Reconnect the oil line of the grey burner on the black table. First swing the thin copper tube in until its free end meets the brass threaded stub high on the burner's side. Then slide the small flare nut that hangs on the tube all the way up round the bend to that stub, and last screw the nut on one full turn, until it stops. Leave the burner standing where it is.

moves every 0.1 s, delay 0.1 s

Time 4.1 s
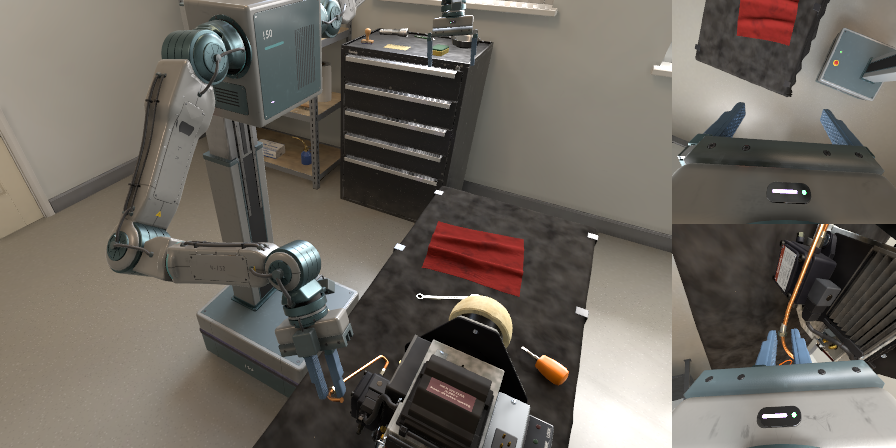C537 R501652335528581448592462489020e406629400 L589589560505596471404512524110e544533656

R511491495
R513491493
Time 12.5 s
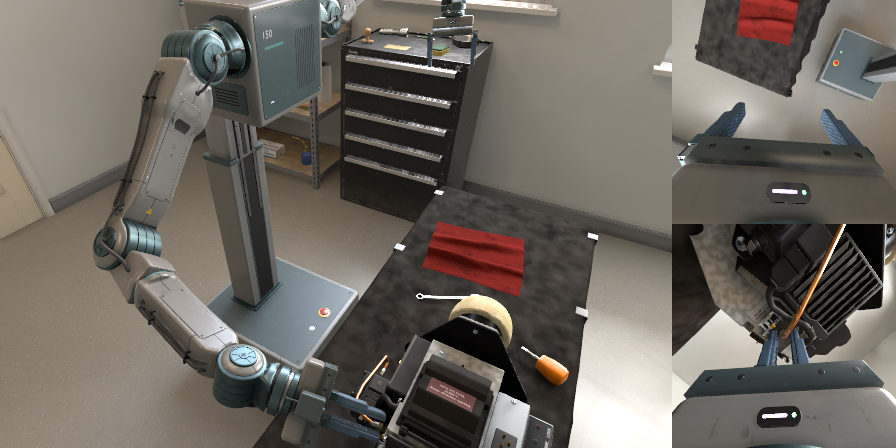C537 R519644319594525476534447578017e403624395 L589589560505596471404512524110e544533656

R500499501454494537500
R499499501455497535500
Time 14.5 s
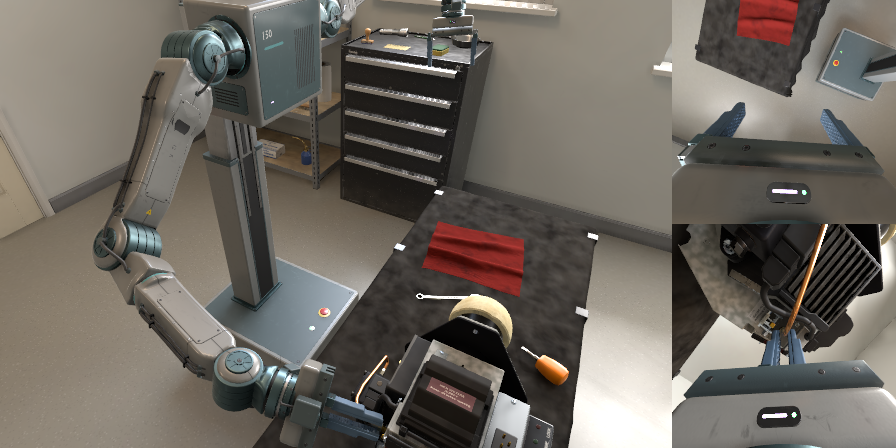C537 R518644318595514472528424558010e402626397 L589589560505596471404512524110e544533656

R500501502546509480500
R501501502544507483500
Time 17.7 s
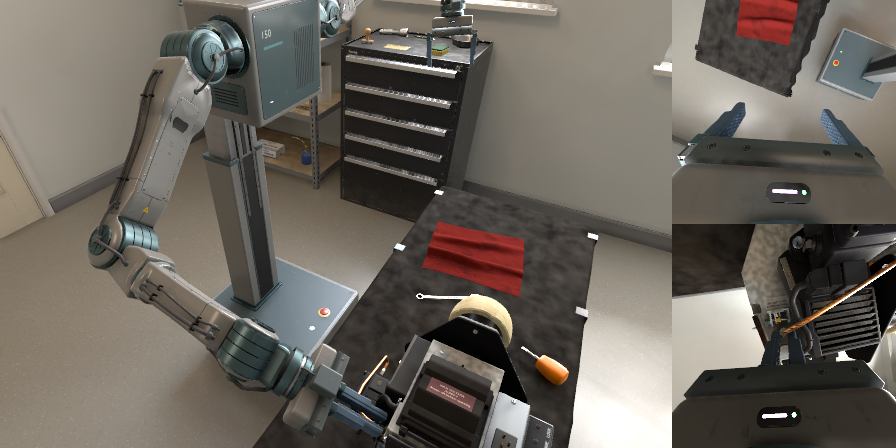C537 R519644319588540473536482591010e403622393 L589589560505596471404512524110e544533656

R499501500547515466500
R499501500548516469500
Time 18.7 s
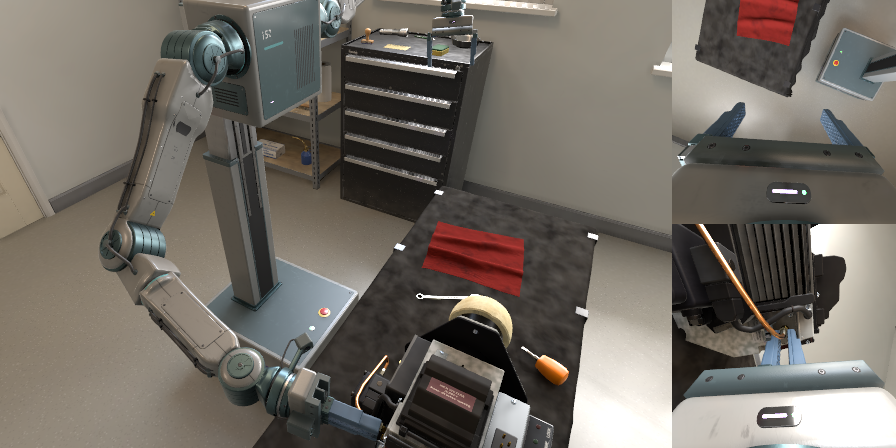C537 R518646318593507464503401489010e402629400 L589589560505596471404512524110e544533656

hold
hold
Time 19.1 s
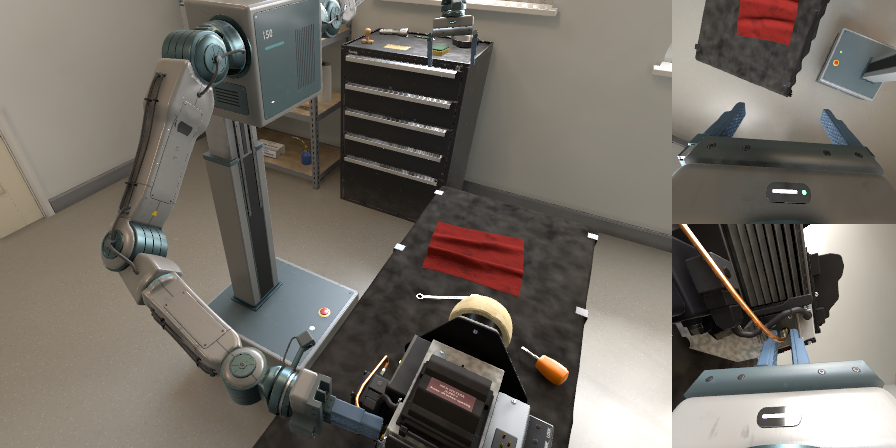C537 R518646318593506464501401485017e403629400 L590589560505596471404512524110e544533656

R499497500465495514500
R499496501451491520500
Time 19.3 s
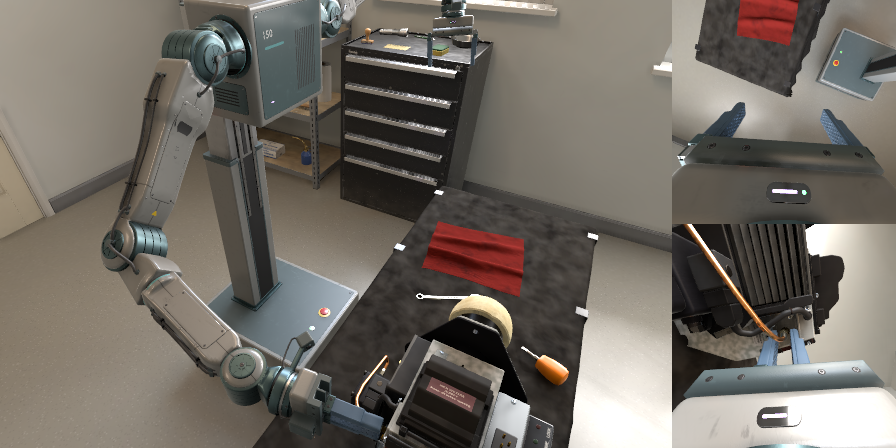C537 R518645318593506465503400491017e403629400 L589589560505596471404512524110e544533656

R500496501445488524500
R501496501446486526500
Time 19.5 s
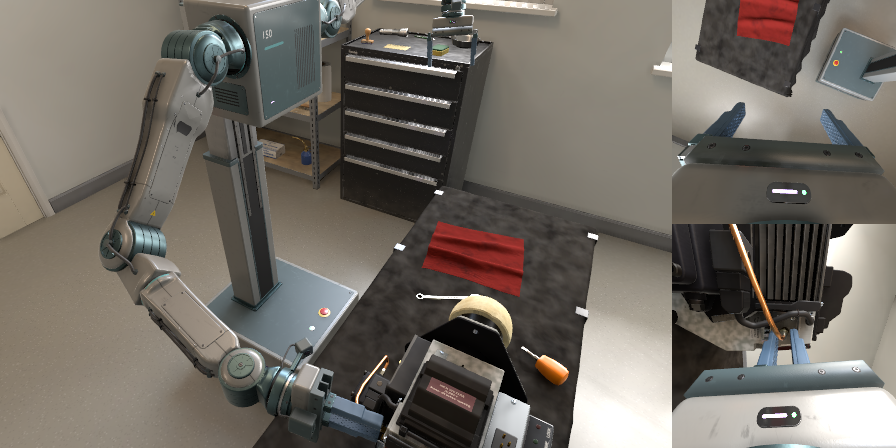C537 R518645318594508467515403518017e403628399 L589589560505596471404512524110e544532656

R501497501452486525483
R500498501469490517500
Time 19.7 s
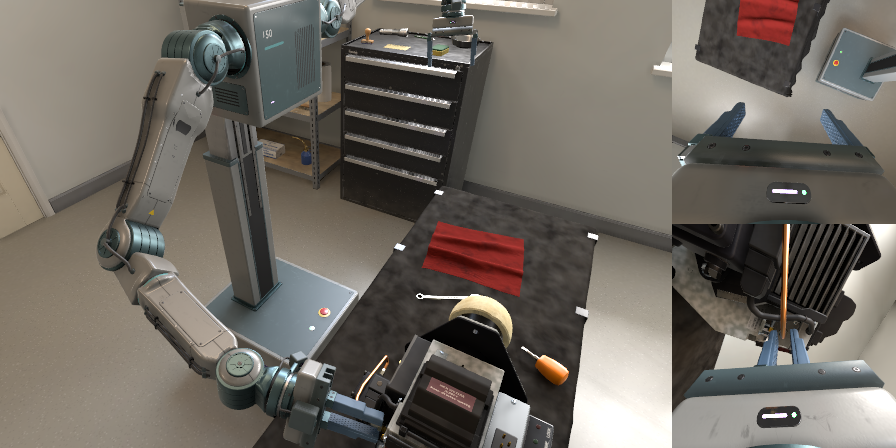C537 R518645318595513471526417550017e403627398 L589589560505596471404512524110e544533656

R499498501485495509500
R499499501
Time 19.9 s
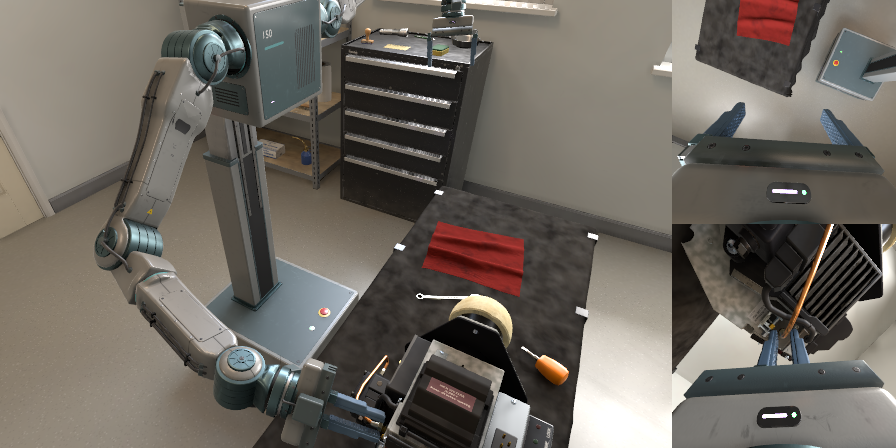C537 R518644318595519475531436570017e403625396 L589589560505596471404512524110e544533656

hold
hold
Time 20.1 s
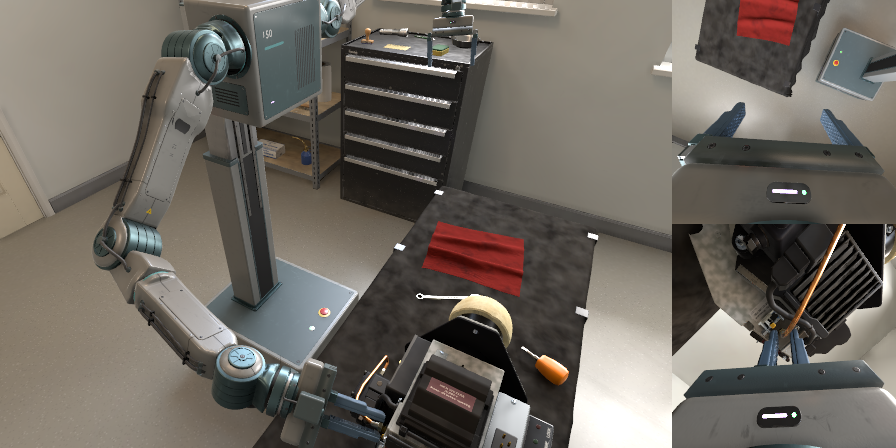C537 R518644318595520475532439572010e403625396 L589589560505596471404512524110e544533656

R499499501503501498500
R499499501514504491500
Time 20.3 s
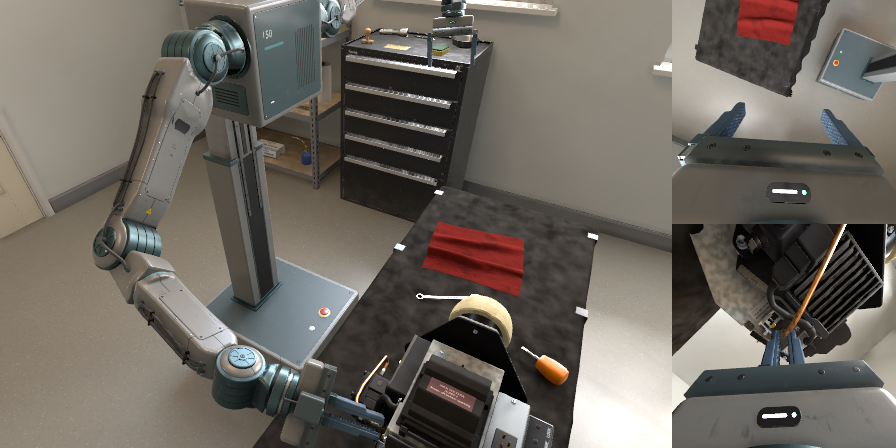C537 R518644318595520475532439572010e403625396 L589589560505596471404512524110e544533656

R499499500528509483500
R499500500540512478500
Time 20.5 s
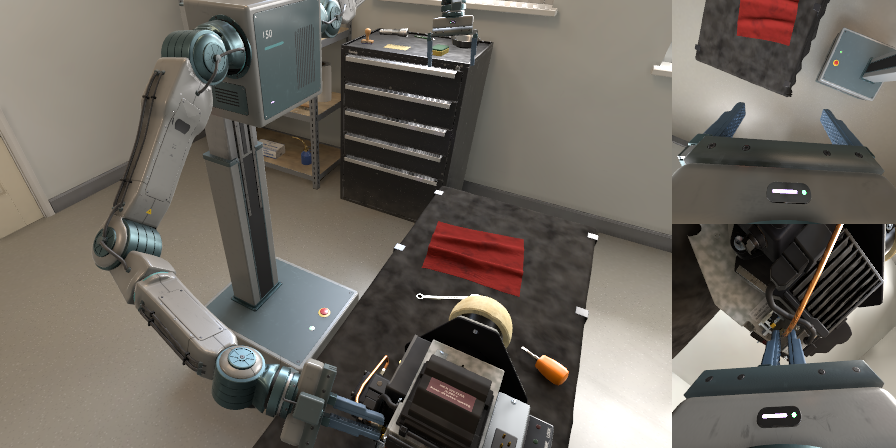C537 R518645318595519475532435569010e403625396 L589589560505596471404512524110e544533656

R499500500546513477500
R499500500547511479500
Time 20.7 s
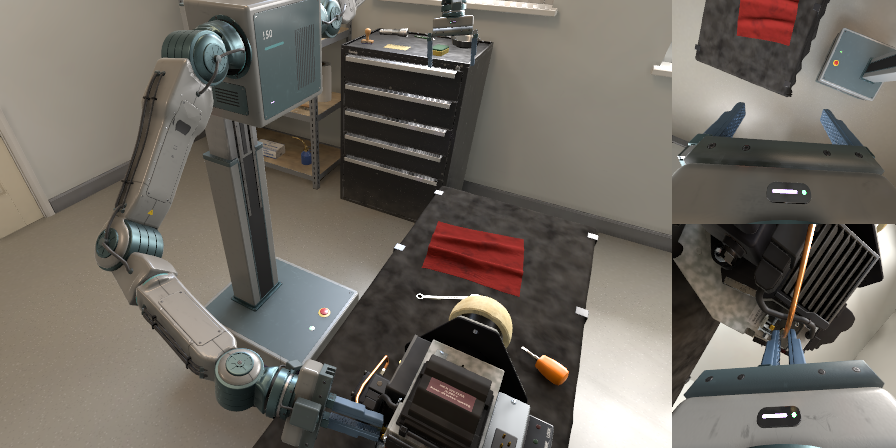C537 R518645318595512471526418552010e403626398 L589589560505596471404512524110e544533656

R499500501543509482500
R499500501529505488500
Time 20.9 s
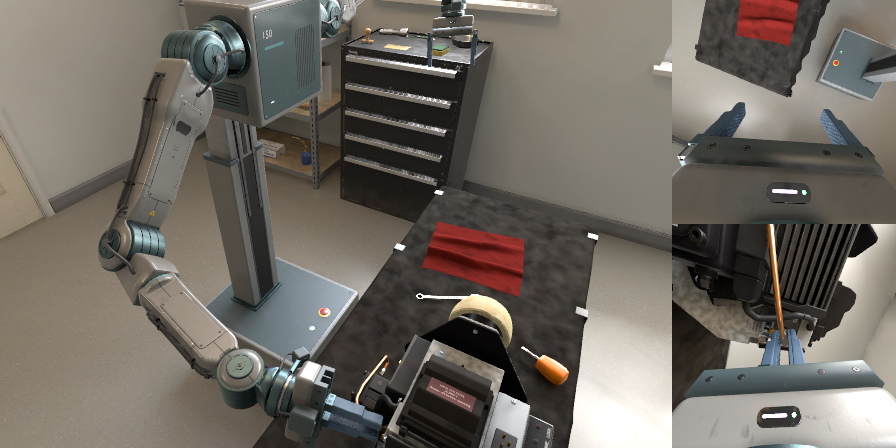C537 R518645318594508467517405526010e403628399 L589589560505596471404512524110e544533656

R499499501515502493500
hold
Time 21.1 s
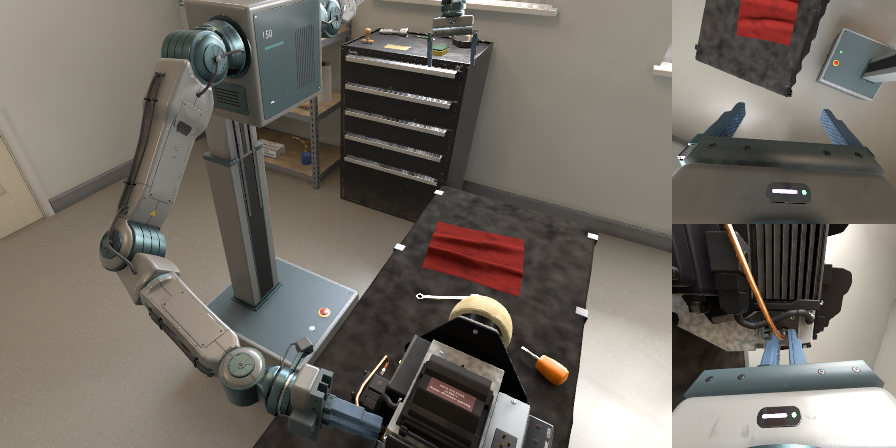C537 R518645318593507465509401504011e402629400 L589589560505596471404512524110e544533656

hold
hold
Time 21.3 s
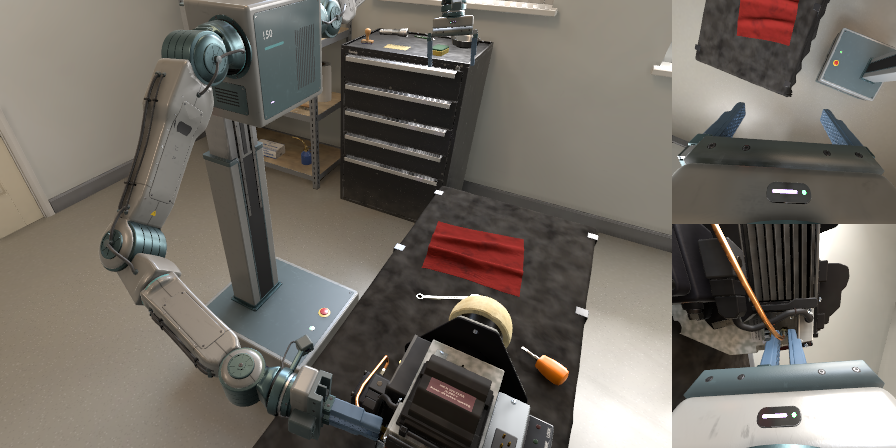C537 R518645318593507465507400500011e403629400 L589589560505596471404512524110e544533656

R499498501500500500511
hold
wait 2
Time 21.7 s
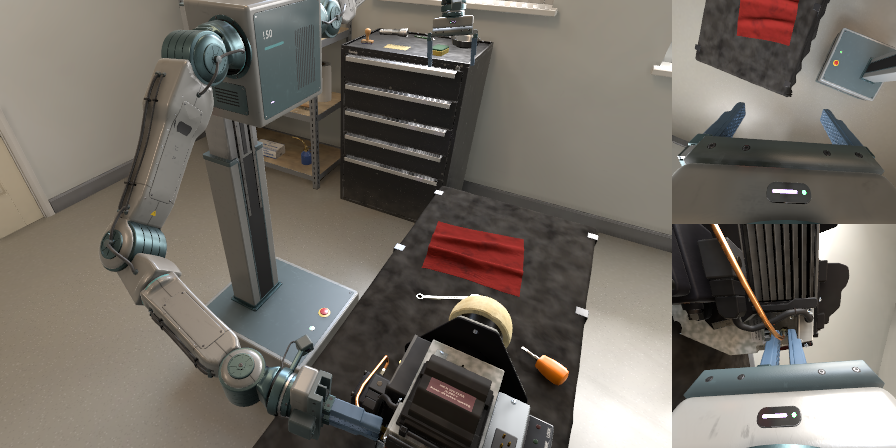C537 R518645318593507465507400500011e403629400 L589589560505596471404512524110e544533656

hold
hold
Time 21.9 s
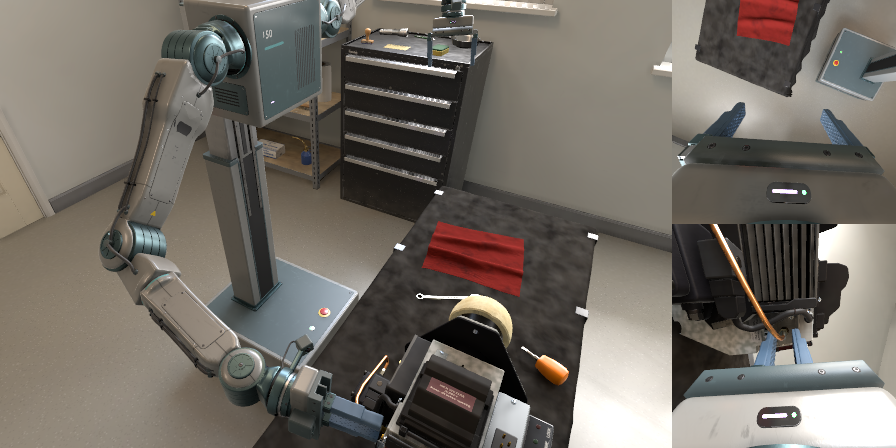C537 R518645318593507465507400500022e402629400 L589589560505596471404512524110e544533656

hold
R496499501
R492499502
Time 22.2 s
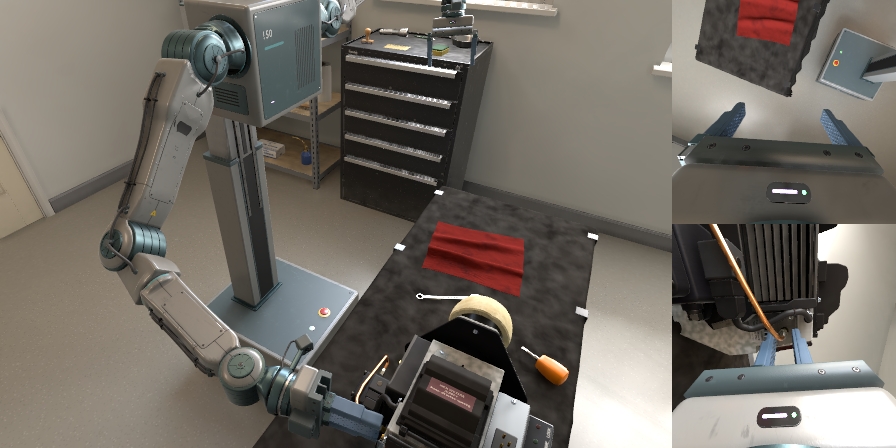C537 R518645318593507465507400500022e402629400 L589589560505596471404512524110e544533656

R485498504499498500500
R477496505497495501523
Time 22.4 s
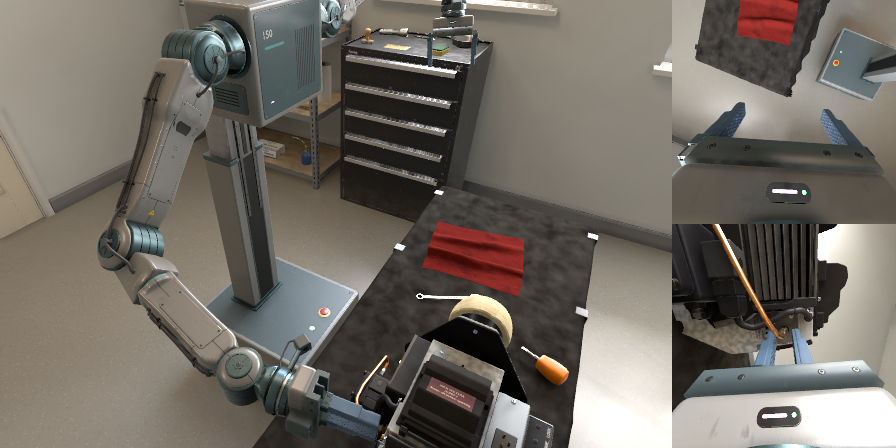C537 R517645318593507465507400500022e401628400 L590589560505596471404512524110e544533656

R468495504494490503500
R461494503491485505500
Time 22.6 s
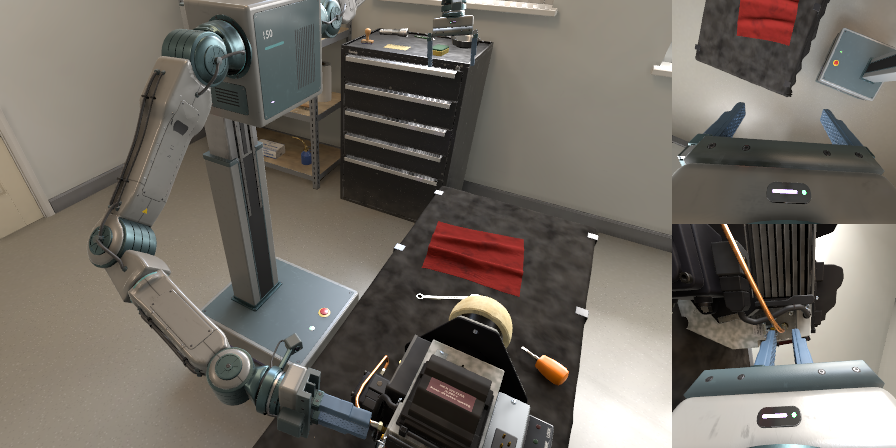C537 R513645319594507468508400502022e398626399 L589589560505596471404512524110e544533656

R457492498489481507500
R458490494488479507500
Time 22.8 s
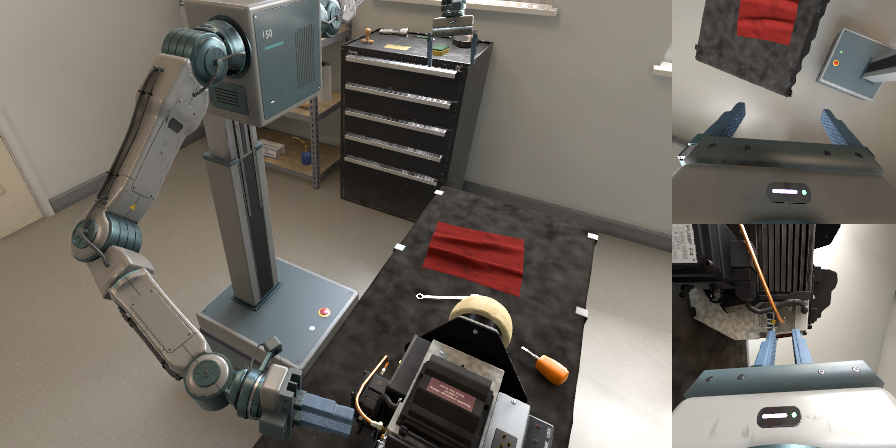C537 R506644320597509476511401508030e393622397 L589589560505596471404512524110e544533656

R465488491490481507500
R474490492492485506500
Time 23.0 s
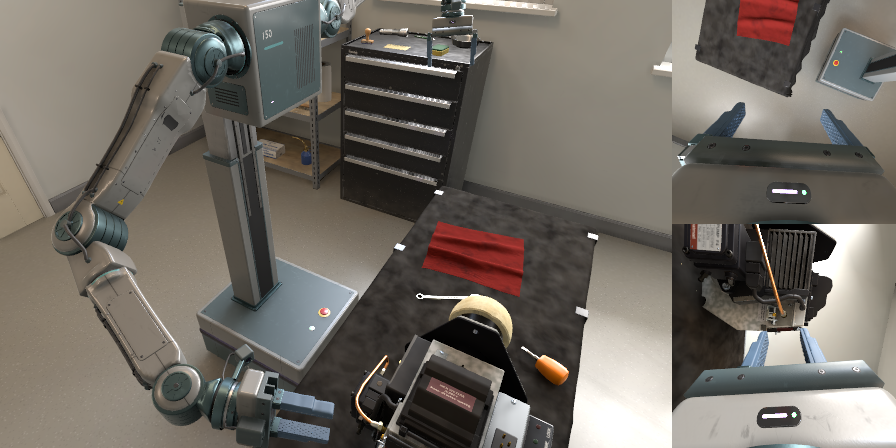C537 R499642318599512488514402517045e390615394 L589589560505596471404512524110e544533656

R485493495495491504500
hold
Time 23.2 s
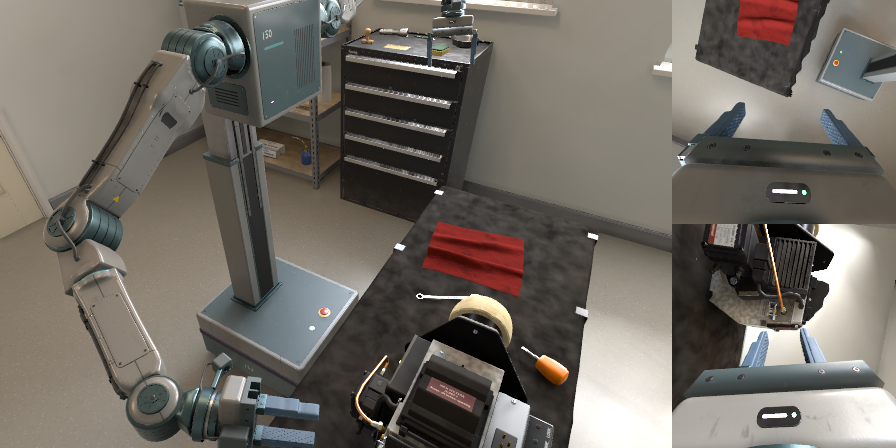C537 R495641317599515496516404522045e389611391 L589589560505596471404512524110e544533656

hold
hold
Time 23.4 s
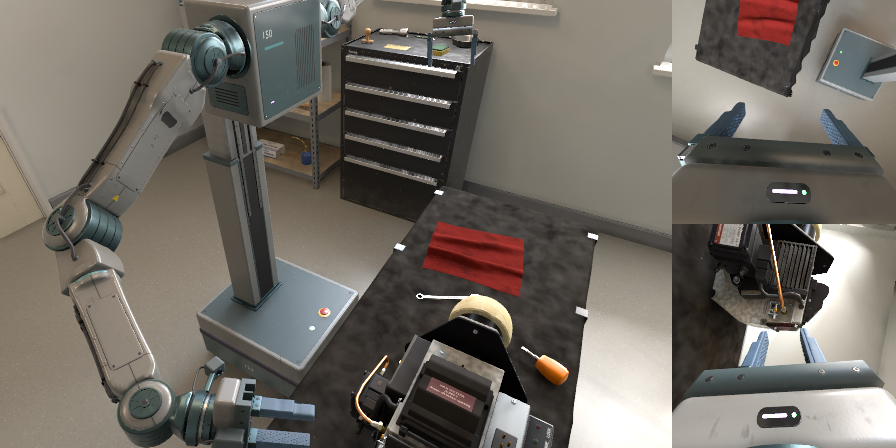C537 R494641317599516498516404524045e390610390 L589589560505596471404512524110e544533656

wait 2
R500498501
hold
R500498501
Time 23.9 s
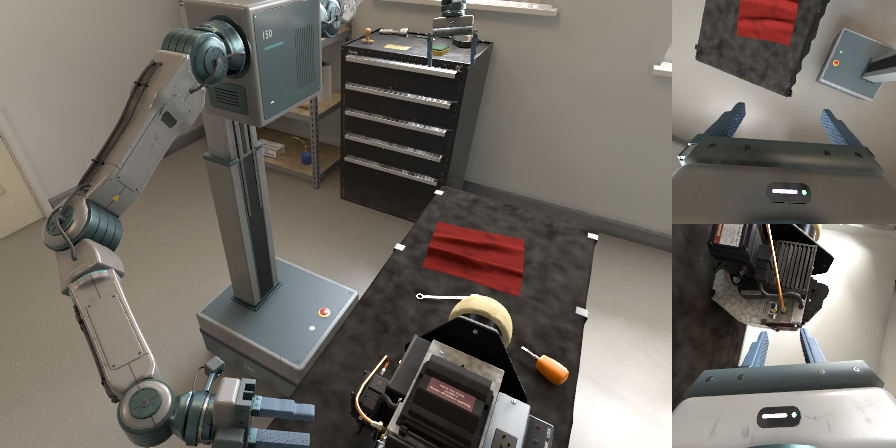C537 R494641317599516498516404524045e390610390 L589589560505596471404512524110e544533656

hold
hold
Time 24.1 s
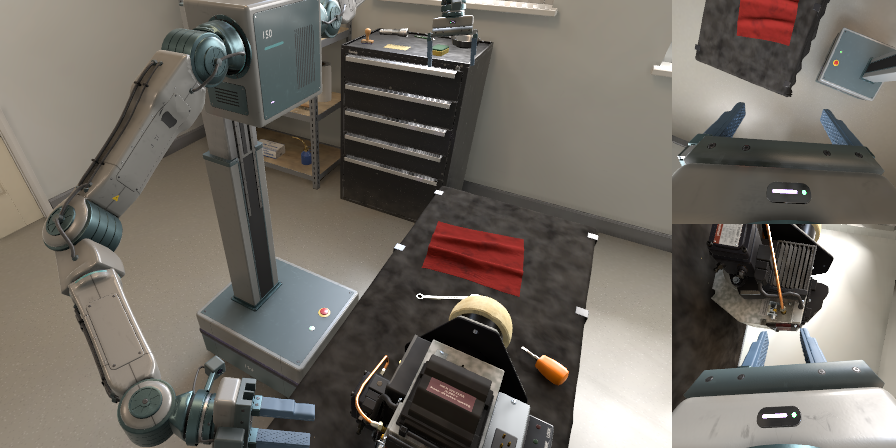C537 R494641317599516498516404524045e390610390 L589589560505596471404512524110e544533656

hold
hold
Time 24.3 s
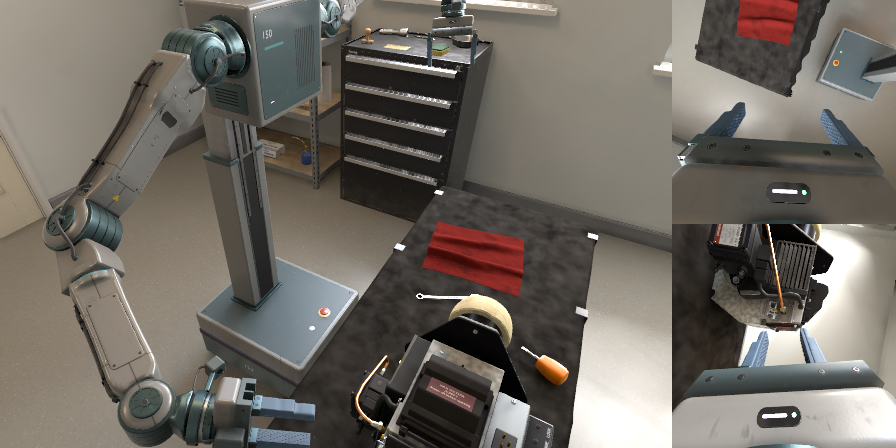C537 R494641317599516498516404524045e390611390 L589589560505596471404512524110e544533656

hold
hold
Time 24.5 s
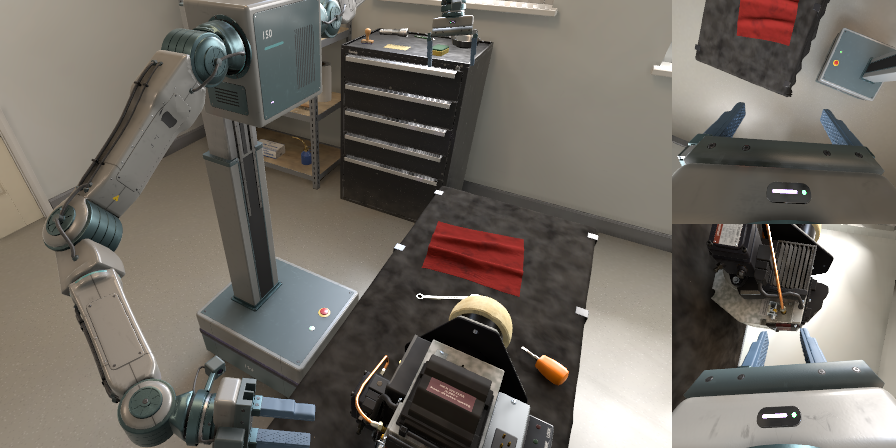C537 R494641317599516498516404524045e390611390 L589589560505596471404512524110e544533656

hold
hold
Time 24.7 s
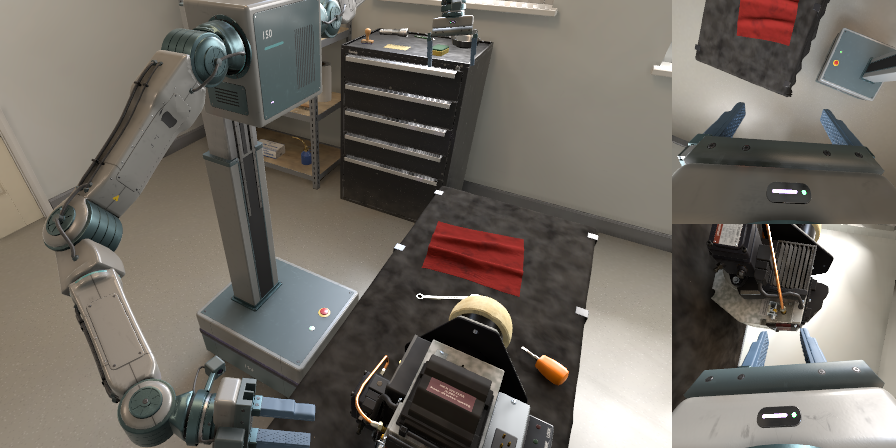C537 R494641317599516498516404524045e390611390 L589589560505596471404512524110e544533656

hold
hold
